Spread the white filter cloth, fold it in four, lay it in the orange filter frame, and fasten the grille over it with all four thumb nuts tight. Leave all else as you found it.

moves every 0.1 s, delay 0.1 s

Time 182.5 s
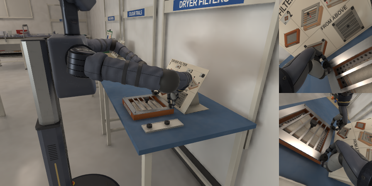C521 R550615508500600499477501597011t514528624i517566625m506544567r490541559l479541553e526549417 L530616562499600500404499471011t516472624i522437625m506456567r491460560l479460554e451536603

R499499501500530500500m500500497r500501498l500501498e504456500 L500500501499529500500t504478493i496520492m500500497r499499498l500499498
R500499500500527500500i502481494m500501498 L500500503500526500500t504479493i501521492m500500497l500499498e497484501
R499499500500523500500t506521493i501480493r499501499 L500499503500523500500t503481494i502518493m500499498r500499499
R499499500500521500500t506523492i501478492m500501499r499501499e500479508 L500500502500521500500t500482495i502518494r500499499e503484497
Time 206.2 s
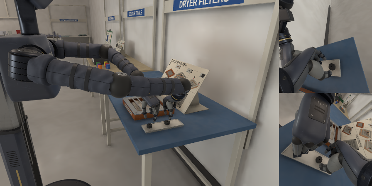C521 R539613471500600500474500596026t515519624i515575625m507543574r490540566l479539559e482551410 L514613462500600500428500569026t515482625i515424625m507456574r490460566l478460559e450540539

R500513500 L500513500
R500518500 L500518501
R499520500 L500520501
R499517500 L499517500
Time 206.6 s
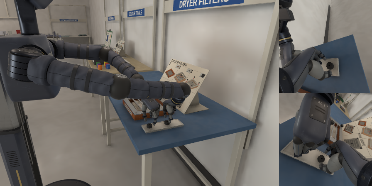C521 R539619471500600500474500596026t515519624i515575625m507543574r490540566l479539559e481553412 L514619463500600500428500569026t515482625i515424625m507456574r490460566l478460559e449543538

R500512501 L499512500
R500506500 L499506500
hold
R499501500
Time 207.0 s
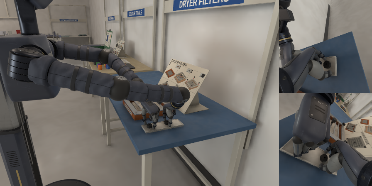C521 R539623471500600500474500597026t515518624i515575625m507543574r490540566l479539559e481556415 L514624463500600500428500569026t515481625i515424625m507456574r490460566l478460559e449547537

hold
R500501500
hold
Lt501501500
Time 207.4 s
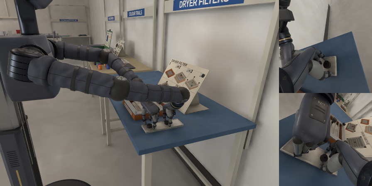C521 R538624471500600500474500597026t515518624i515575625m507543574r490540566l479539559e481556415 L514624463500600500428500569026t515481625i515424625m507456574r490460566l478460559e449547537

Rt500503500i500497500 Lt501496500i500504500
Rt500511500i500489500 Lt500490500i500511500
Rt501510499i501491499r500500499l500500499 Lt501489498i501509499
Rt502526493i503477493m500500497r500500497l500500498 Lt502475492i503524493m500500497r500500498l501500498
Rt504538484i506464483l500500497 Lt504462483i506536483r500500497
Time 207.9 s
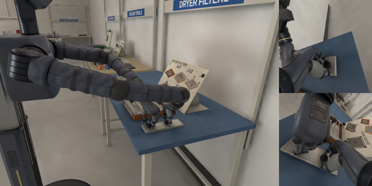C521 R538624471500600500474500596015t515526624i515567625m507543574r490540566l479539559e481556415 L514624463500600500428500569015t515474624i515432625m507456574r490460566l478460559e449547537

Rt505540482i507462481m500500497r500500497 Lt505460481i507539480m500500497l501500497
Rm500500497r500500497l501500498 Lt505462482m500500497r500500497
Rt505539481m500500497r500500497l501501498 Lm500500497r500500497l500500498
Rt505538482i507464482m500500497r500500497l501501498 Li506538481m500500497l500500498
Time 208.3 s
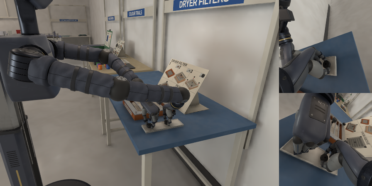C521 R538624471500600500474500597011t515528624i515565624m507543570r490540562l479539556e481556415 L514624463500600500428500569010t514470623i516434625m507456570r491460562l479460556e449547537

Rt504534485i506467485m500500497r500500497l500500498 Lt506465484i506535483m500500497r499500497l500500498
Rt503531487i505469487m500500497l500500498 Lt506467486i505533485m500500497l500499498
R500498500t503527489i505473489m500500497r500501497l500500498 L500498500t506469487i505531487m500500497r500499497l500499498
R500491500t503526491i503474490l500501498 L500491500t505471488i505529488m500500497r500499498l500499498
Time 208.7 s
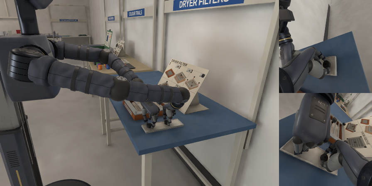C521 R538624471500600500474500596011t515529624i517566625m507543566r491540559l479540553e481556415 L514624463500600500428500569010t514470623i515434624m507456566r490460559l479460554e449547537

R500482500t504525491m500501498e503487488 L500483500t504472489i505528489m500499498r500499498l500499498e500487502
R500473499t503524491i504476491r499501499e504483485 L499473501t503473490i505527490r500499499e500481505
R499468499t503524492l500501499 L498467504m500499499l500499499e499479511
R499469500t503525491i502475490m500501499r499502499 L495469511t503474490r500498499e498480515
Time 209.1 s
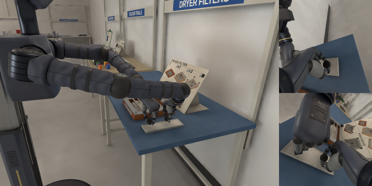C521 R539617471500600500474500597011t515529624i517566625m507544563r490541557l479541552e482552411 L514617463500600500428500569011t516471623i515434625m507455563r490459557l478459551e449542539

R500474500t503524491i505476491 L492475520t504473490i502528489e493482524
R501484499t502524492i504477492 L489484532t506471488i500530487e488486533
R500493499 L485492541500499501500t508468486i496532484e484491539
R499497499500497500500t503526490i503474489 L482497546500494501500t514465483i490534481e479491542
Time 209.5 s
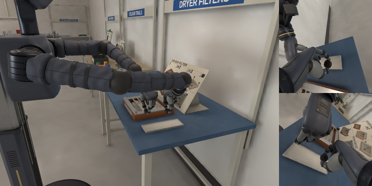C521 R539606470500600500474500596012t515528624i517566625m507545563r490543556l478542551e483546407 L511606472501600500428500569006t509468622i532438624m507455563r490457556l478458551e447534549

R496499500500492500500i504473489 L480499547500488501500t517464483i500537480e477489540
R492499502500487500500i502474490 L478499546500479501500t515465484i503533484
R489499504500482500500t506534486i500466484 L477501545500471501500t510469487i503527488
R486500506500477500500t506534485i505467484 L477500544500464500500t503474490i503521492
